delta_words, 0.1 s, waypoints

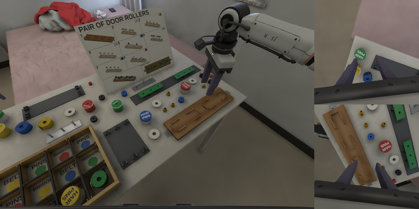R 209 412 420, 0 100 0, -8 0 100, 62. L -629 410 329, 0 100 0, 43 0 90, 62. Base. Head 0 52. Camera 504, 0 79 62, 100 0 0

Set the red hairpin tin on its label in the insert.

R left 32 away 26 tipaway 0 L right 0 tipaway 0 B500500500 E503497
